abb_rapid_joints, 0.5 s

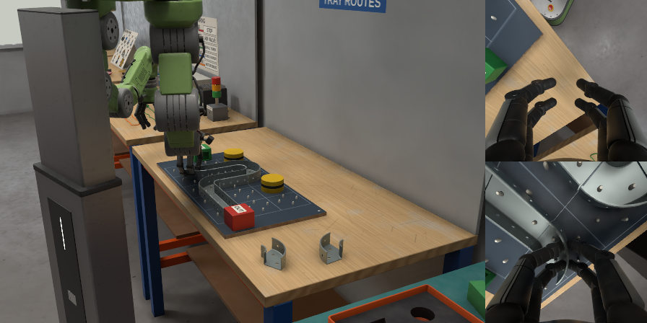R joints -51 -24 63 65 133 128 -21, 321 91 858, 3 0 -100, -90 -44 -3, 0, tips 18 -6 146, 18 8 146, -18 7 146, -18 -7 146. L joints 35 -23 73 65 115 154 20, 391 417 945, 0 0 -100, -50 87 0, 30, tips 18 23 146, 18 -23 147, -18 -23 147, -18 23 147. Torso joints 750. Base. Camera -660 -1224 1475, 64 69 -34, 73 -68 -2
T_ROB_R: MoveAbsJ [-50.9,-24.3,62.9,64.7,133.2,127.8,-21.0], vmax, fine, tool0;
T_ROB_R: g_MoveTo 0.0;
T_ROB_R: Set_thumb [18.2,-5.9,146.4];
T_ROB_R: Set_index [18.4,7.5,146.0];
T_ROB_R: Set_middle [-18.4,7.2,145.8];
T_ROB_R: Set_ring [-18.4,-7.1,146.0];
T_ROB_L: MoveAbsJ [35.1,-22.9,73.1,64.8,115.0,153.5,19.8], vmax, fine, tool0;
T_ROB_L: g_MoveTo 30.2;
T_ROB_L: Set_thumb [18.3,22.9,146.3];
T_ROB_L: Set_index [18.4,-23.3,146.6];
T_ROB_L: Set_middle [-18.4,-23.3,146.6];
T_ROB_L: Set_ring [-18.4,22.7,146.7];
Set_torso [749.8];
Set_base [0.0,0.0,0.0];

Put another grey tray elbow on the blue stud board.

T_ROB_R: MoveAbsJ [-50.9,-25.3,65.9,64.8,131.0,131.1,-23.1], vmax, fine, tool0;
T_ROB_R: g_MoveTo 7.7;
T_ROB_R: Set_thumb [18.1,-14.3,146.0];
T_ROB_R: Set_index [18.4,14.3,145.9];
T_ROB_R: Set_middle [-18.4,14.7,145.8];
T_ROB_R: Set_ring [-18.4,-14.7,145.5];
T_ROB_L: MoveAbsJ [35.1,-22.9,73.2,64.8,115.0,153.5,19.8], vmax, fine, tool0;
T_ROB_L: g_MoveTo 30.0;
T_ROB_L: Set_thumb [18.3,23.0,146.3];
T_ROB_L: Set_index [18.4,-23.3,146.7];
T_ROB_L: Set_middle [-18.4,-23.4,146.4];
T_ROB_L: Set_ring [-18.4,22.6,146.7];
Set_base [0.0,0.1,0.0];
